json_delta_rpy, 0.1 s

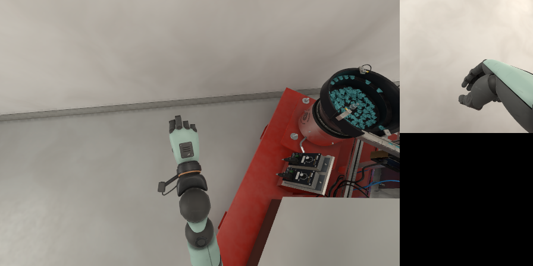R 468 18 717, 76 -1 -64, 64 0 76, 18, tips 15 30 124, 22 63 125, 5 63 125, -11 40 66, -27 38 59. Base. Head -11 69. Camera 255 -11 1193, 35 -7 -93, -20 -98 0

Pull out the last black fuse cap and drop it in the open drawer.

{"base": {"forward": 22.4, "left": -22.8, "turn_left": -1.9}}
